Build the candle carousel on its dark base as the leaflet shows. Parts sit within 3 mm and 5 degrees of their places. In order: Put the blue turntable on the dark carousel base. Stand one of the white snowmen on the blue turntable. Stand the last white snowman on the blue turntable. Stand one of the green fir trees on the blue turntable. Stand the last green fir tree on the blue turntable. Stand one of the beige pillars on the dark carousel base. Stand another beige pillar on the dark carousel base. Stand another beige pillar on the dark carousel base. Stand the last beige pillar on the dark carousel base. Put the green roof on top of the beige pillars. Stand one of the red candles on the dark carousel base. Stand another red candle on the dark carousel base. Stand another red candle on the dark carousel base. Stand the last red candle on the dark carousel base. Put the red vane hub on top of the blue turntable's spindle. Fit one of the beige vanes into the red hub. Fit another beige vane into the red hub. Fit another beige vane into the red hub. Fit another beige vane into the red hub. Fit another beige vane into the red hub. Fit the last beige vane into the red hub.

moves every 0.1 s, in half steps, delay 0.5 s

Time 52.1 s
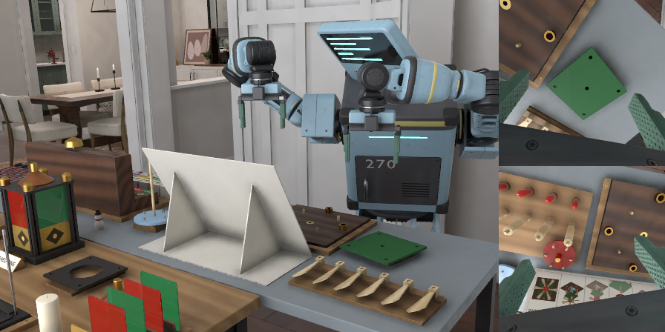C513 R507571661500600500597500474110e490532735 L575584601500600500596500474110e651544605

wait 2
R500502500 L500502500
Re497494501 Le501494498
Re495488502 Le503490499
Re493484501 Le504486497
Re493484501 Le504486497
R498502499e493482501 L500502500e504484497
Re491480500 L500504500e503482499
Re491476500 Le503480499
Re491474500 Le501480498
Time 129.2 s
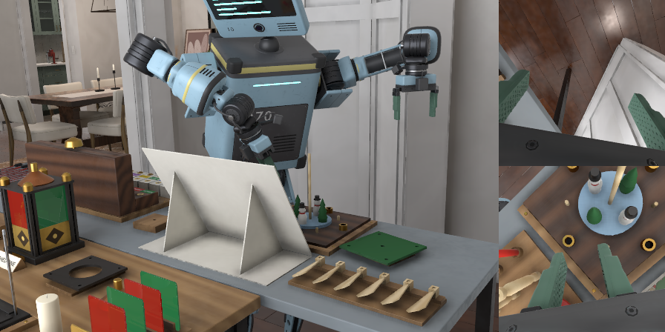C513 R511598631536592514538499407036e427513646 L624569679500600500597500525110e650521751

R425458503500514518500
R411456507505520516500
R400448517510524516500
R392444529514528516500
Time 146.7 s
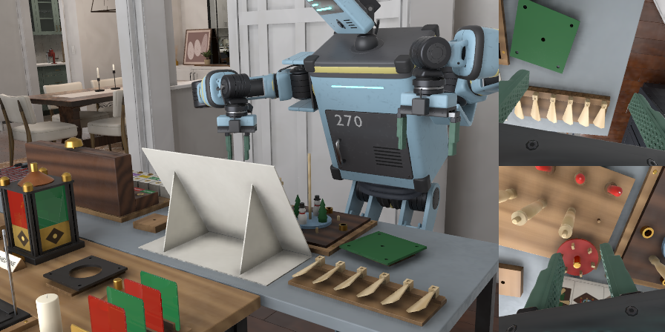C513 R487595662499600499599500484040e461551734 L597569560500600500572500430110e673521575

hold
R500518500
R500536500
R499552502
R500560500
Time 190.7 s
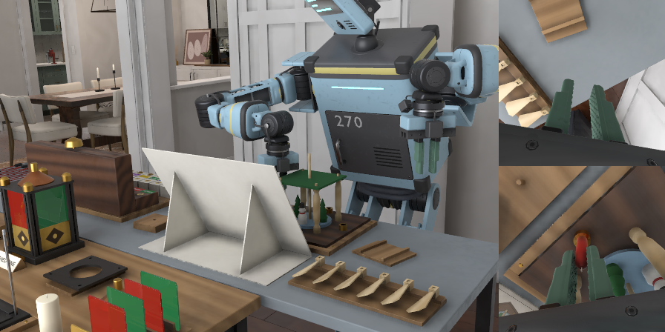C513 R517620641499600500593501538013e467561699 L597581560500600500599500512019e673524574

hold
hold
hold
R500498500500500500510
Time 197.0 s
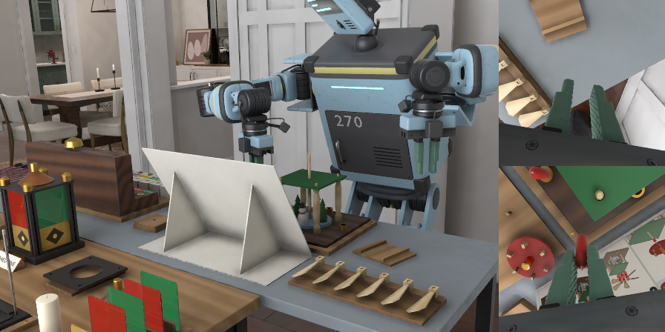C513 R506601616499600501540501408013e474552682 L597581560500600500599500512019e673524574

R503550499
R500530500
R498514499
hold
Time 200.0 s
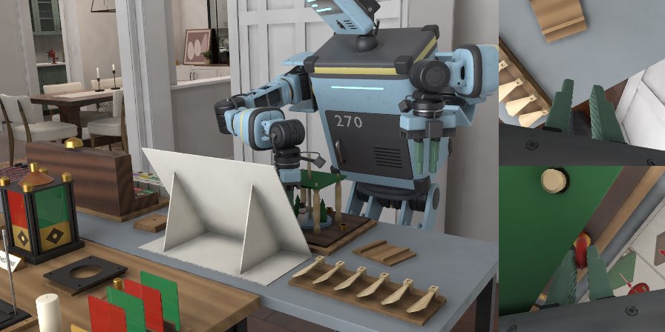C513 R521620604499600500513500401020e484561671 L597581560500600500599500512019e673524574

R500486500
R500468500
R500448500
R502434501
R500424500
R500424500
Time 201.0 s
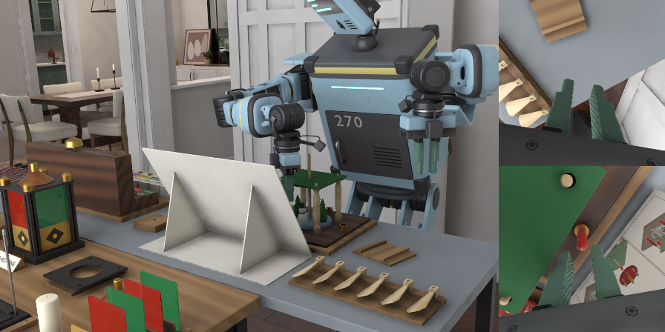C513 R521605604499600500513500401022e483555671 L597581560500600500599500512019e673524574

R472490557500474500500e458500548
R460510581500464500500e448510568
R452524601503456499500e442518590
R449526611502452501500e440516608
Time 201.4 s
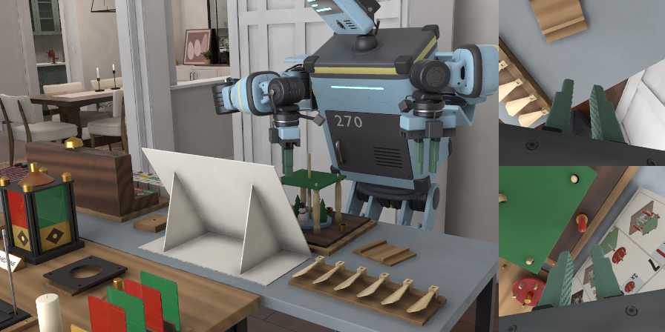C513 R521590605499600499515500401022e482546671 L597581560500600500599500512019e673523574

R447532616502450501500
R447530616503448499500
R447528616501448498500
R446528618500448500500
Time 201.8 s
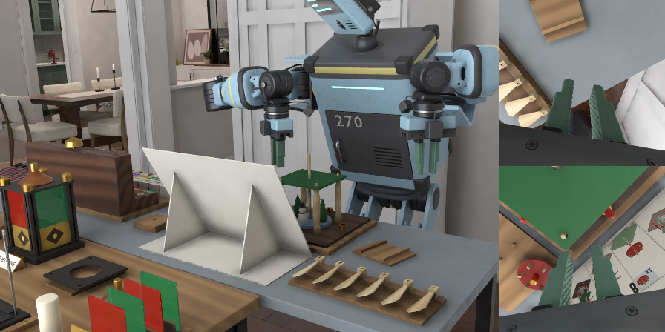C513 R513590621499600499539500408022e472547685 L597581560500600500599500512019e673523574

R446528618502448501500
R447528616502450501500e503492647
R447528612502450501500e516484644
R449526607502452501500
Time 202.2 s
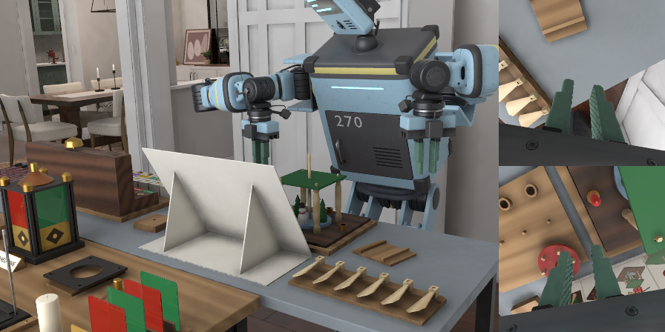C513 R503596644499600500568500426022e464550705 L597581560500600500599500512019e673524574

R461532588503462499500
R471536564500472500500
R483536534500484500500
R492530512502494501500
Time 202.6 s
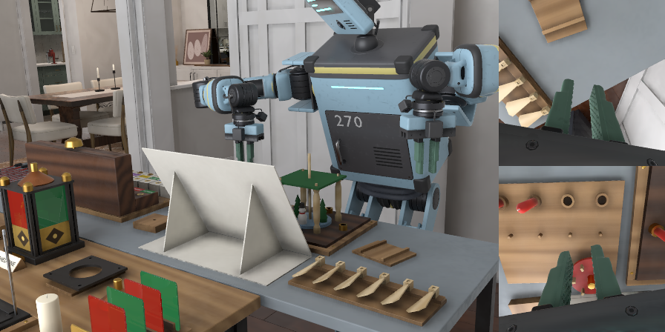C513 R490602672499600499592501461022e462550744 L597581560500600500599500512019e673524574

R497520501
hold
R500500500500500500500
hold
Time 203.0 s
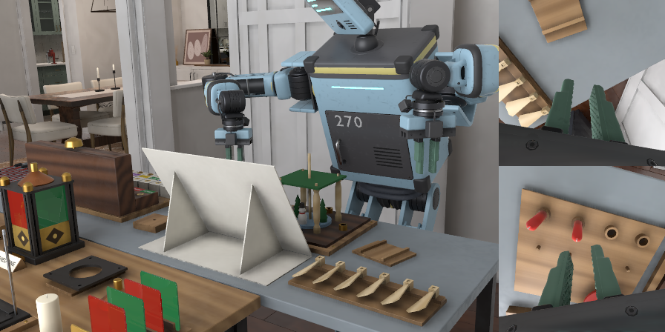C513 R484609686500600500598500482022e467549761 L597581560500600500599500512019e673524574

hold
hold
R500508500500500500512
R500520500
R500534500
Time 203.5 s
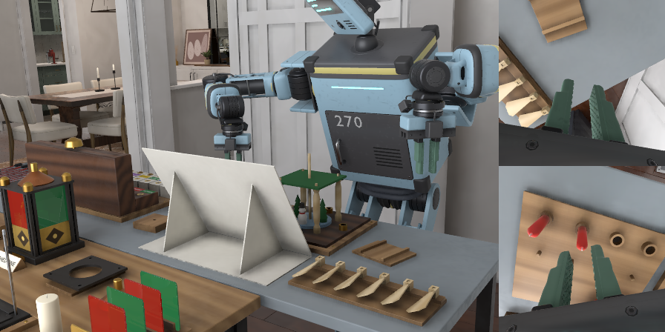C513 R483612687499600500599501483022e468549762 L597581560500600500599500512019e673524574

R500542500
R502536501
R500524500
R500514500
hold
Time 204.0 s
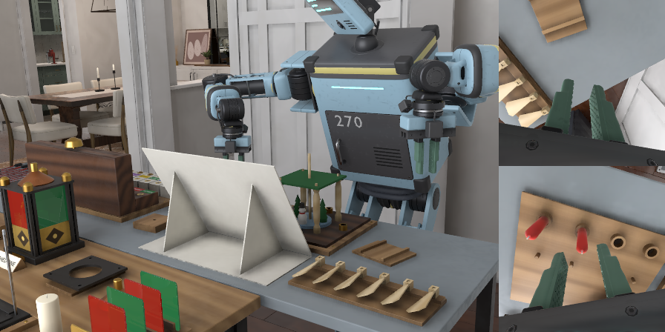C513 R483615687499600500599501483034e468550762 L597581560500600500599500512019e673524574

hold
hold
R500500500500500500466
hold
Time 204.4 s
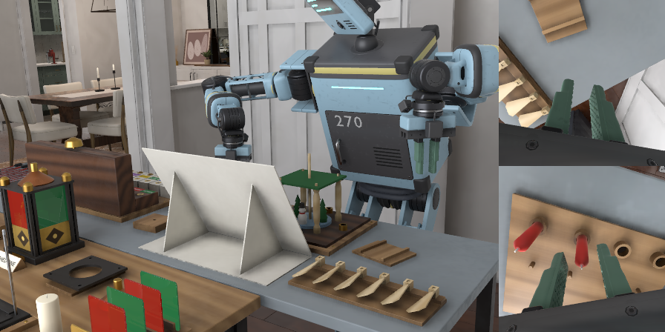C513 R483622687499600500599501483034e468552761 L597581560500600500599500512019e673524574

hold
hold
hold
hold
R500492500
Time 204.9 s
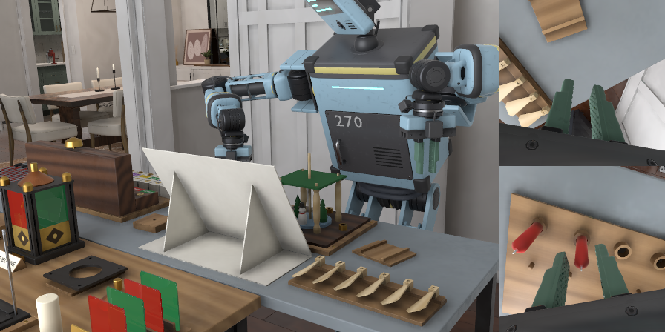C513 R483622687499600500599501483016e468552761 L597581560500600500599500512019e673524574

R500478500
R506456496
R522432487
R545418473
R570416459501498498500e474490431
R588424448e468490397
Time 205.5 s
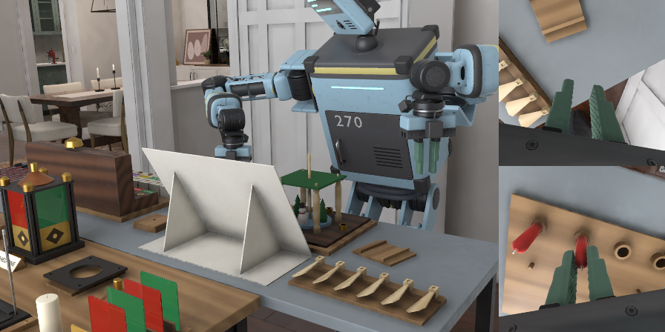C513 R483622687499600500599501483013e468552761 L597581560500600500599500512019e673524574

R598434442500498500500
R604452440
R608470435500498500500
R613488433e512498332
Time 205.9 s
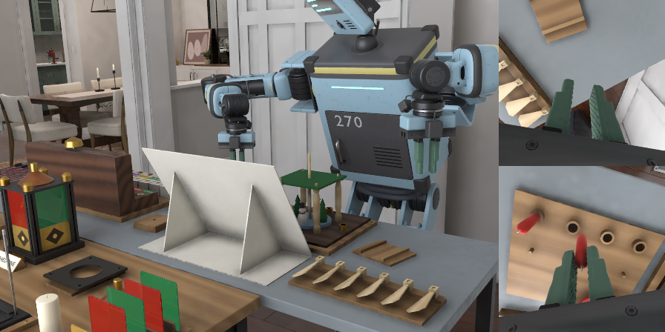C513 R490606683499600500599501483013e465550753 L597581560500600500599500512019e673524574

R616502433501498498500e531500334
R614516432499498497500e550508346
R613526433
R604536440498498499500
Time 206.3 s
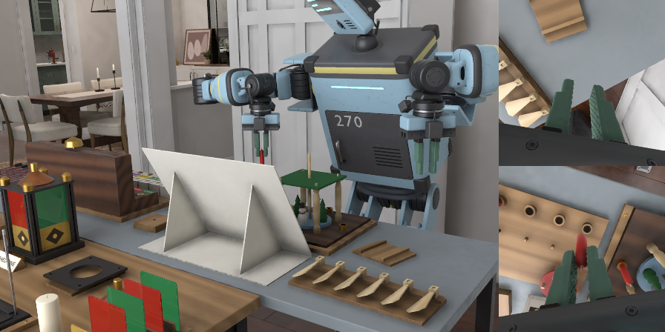C513 R512593670499600500599501485013e461549721 L597581560500600500599500512019e673524574

R588544448
R563554462
R532568480
R510568494
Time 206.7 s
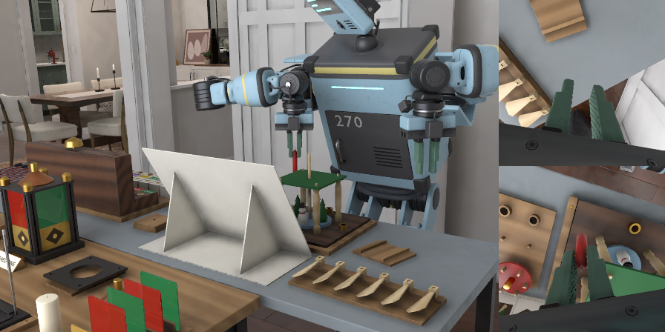C513 R536595655499600500599501486013e471550687 L597581560500600500599500512019e673523574

R501552498
R498530499
R500512500
hold
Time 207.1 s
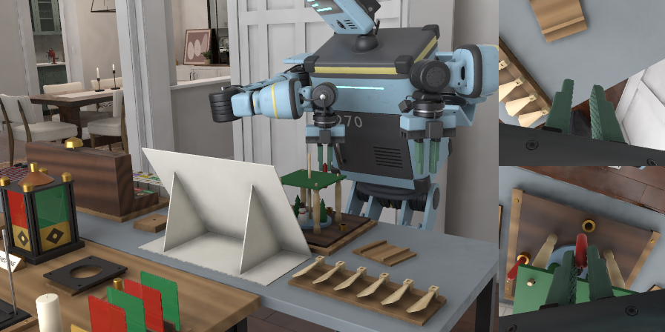C513 R553603646499600500599501487013e481555673 L597581560500600500599500512019e673524574

hold
hold
hold
R498504499
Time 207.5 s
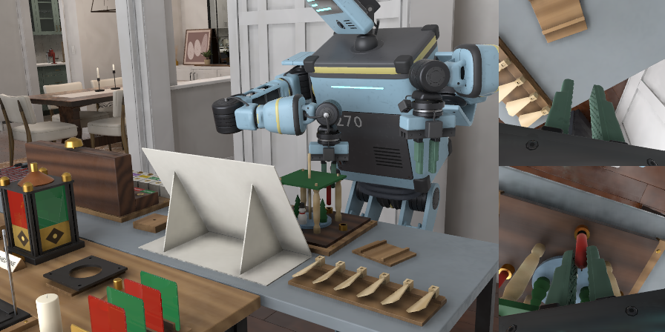C513 R554614645500600500599500487013e482562674 L597581560500600500599500512019e673524574

R498508499500498500500
R500512500
R500512500
R500514500
R500516500
R500516500
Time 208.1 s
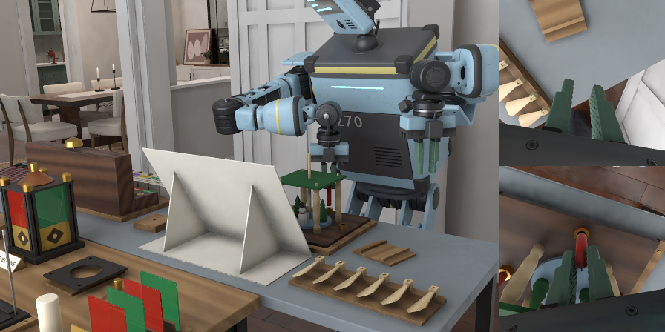C513 R554615645500600500599500487013e482562674 L597581560500600500599500512019e673524574

R500514500
R500516500
R500516500
hold
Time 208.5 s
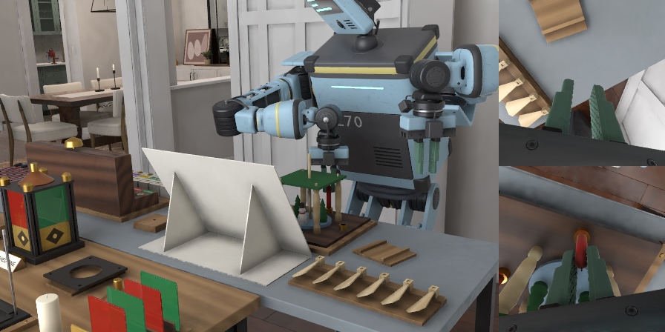C513 R554618645500600500599500488013e482564674 L597581560500600500599500512019e673524574

hold
R500506500
R500500500
R500498500
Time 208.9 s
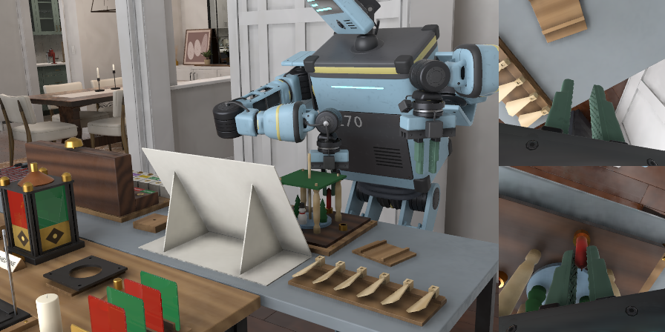C513 R554620645500600499599500488013e482565675 L597581560500600500599500512019e673524574

hold
hold
hold
R500498500500500500510
R500498500500500500509
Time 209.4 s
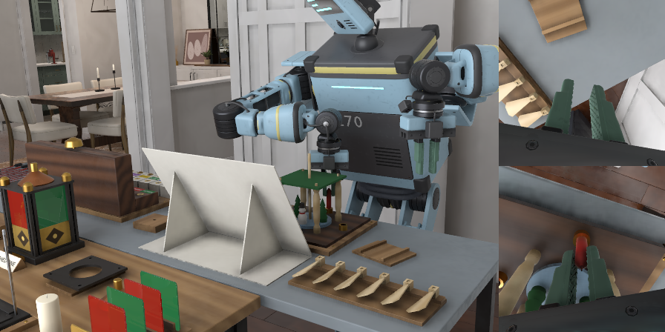C513 R554620645500600500599500488013e482565675 L597581560500600500599500512019e673524574

hold
hold
hold
hold
R500486500500500500512
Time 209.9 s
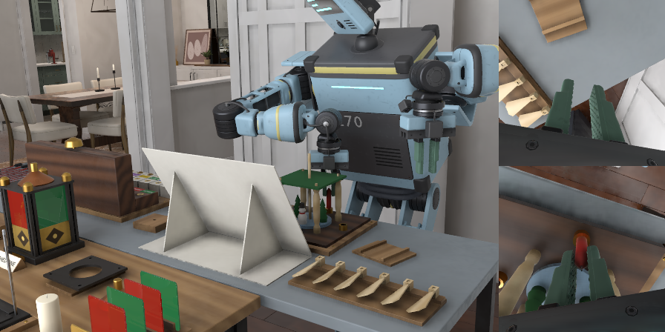C513 R554620645500600500599500488023e482565675 L597581560500600500599500512019e673524574

R500470500e496476494
R500450500
R500434500
R500426500
R500426500
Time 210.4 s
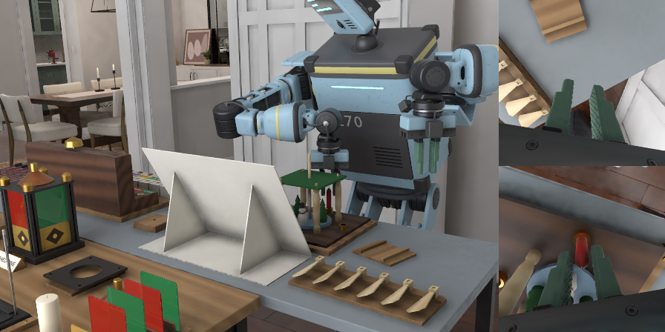C513 R554619645500600500599500488022e482565675 L597581560500600500599500512019e673524574

R500426500
R497428501
R484436501
R464450500e475450528
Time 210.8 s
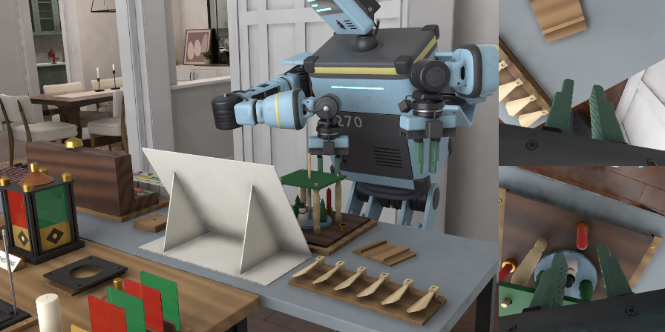C513 R554605645500600499599500488034e482556673 L597581560500600500599500512019e673524574

R431472499501502498500e452452561
R403490503e439480586
R384500514500502500500e439504601
R377500524e444508613
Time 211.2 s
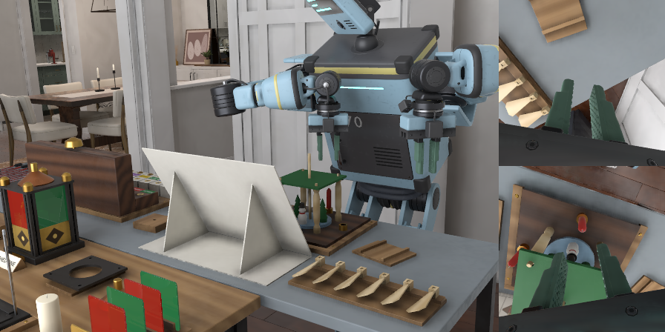C513 R552590645499600499599500488034e481547672 L597581560500600500599500512019e673524574

R378500538e453508622
R384500550502502501500e460506630
R387502560e473504632
R391502567
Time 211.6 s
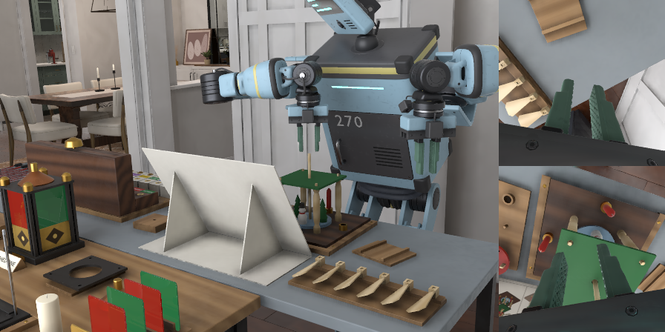C513 R533586646500600500599500487034e469542689 L597581560500600500599500512019e673524574

R396506571499502502500
R400514575
R410530583
R421546588502502501500
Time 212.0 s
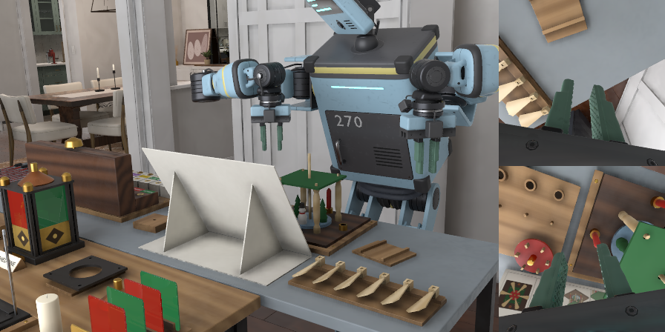C513 R507586656500600500599500486034e461543717 L597581560500600500599500512019e673524574

R437558591
R448566590
R461570579499502502500
R471568559
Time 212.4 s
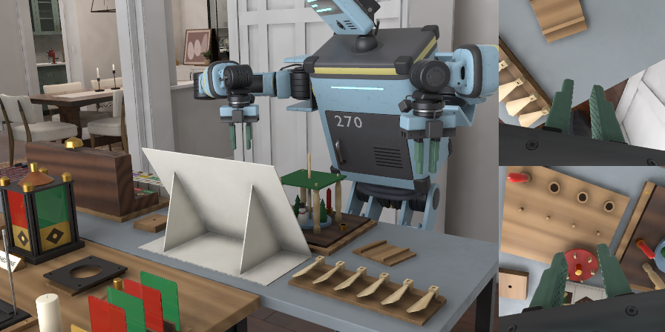C513 R488588671500600499599500485034e461545739 L597581560500600500599500512019e673524574

R484554532
R495536511
R499518502
hold
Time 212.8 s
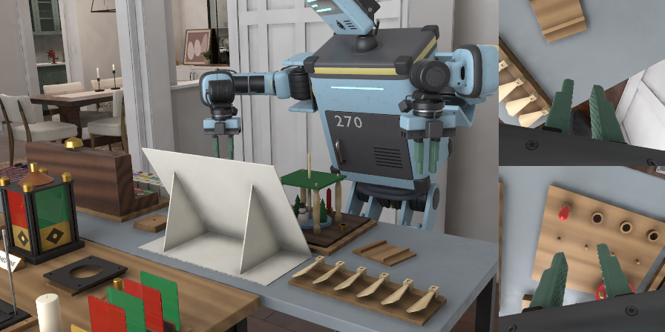C513 R474604692500600500599500483034e472546769 L597581560500600500599500512019e673524574

hold
hold
R501508498
R501520498
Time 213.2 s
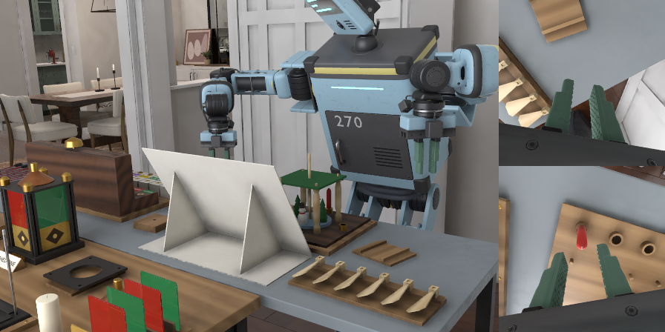C513 R472612697500600500599500483034e474545773 L597581560500600500599500512019e673524574

R500534500
R498542499
R500536500
R500524500
R500512500
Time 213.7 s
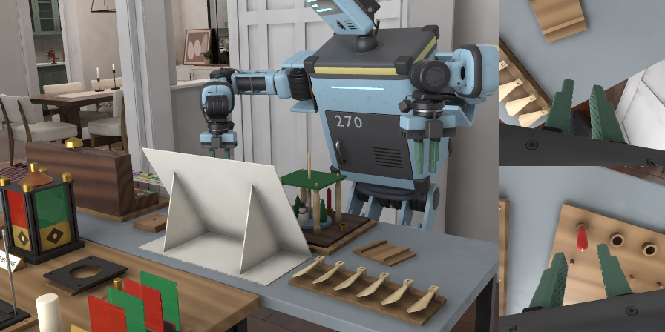C513 R472613697500600500599500483034e474546773 L597581560500600500599500512019e673524574

hold
hold
hold
R500500500500500500466
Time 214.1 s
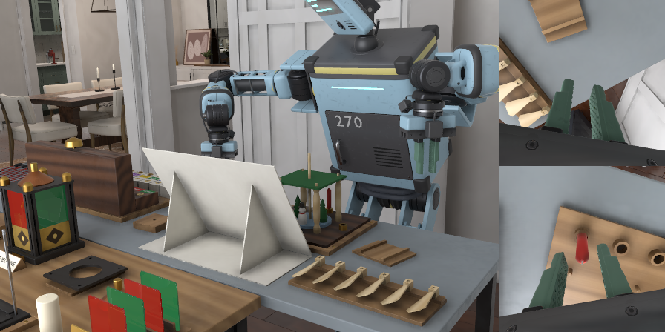C513 R472621697500600500599500483034e473547771 L597581560500600500599500512019e673524574

hold
hold
hold
hold
hold
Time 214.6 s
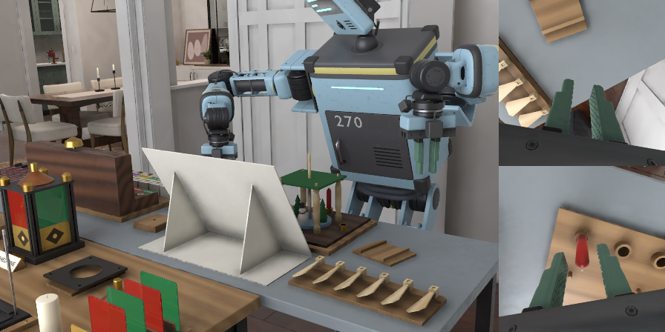C513 R472622697500600500599500483034e473547771 L597581560500600500599500512019e673524574

R500492500
R500478500
R506458492
R517440475500498500500
R531432451501496498500
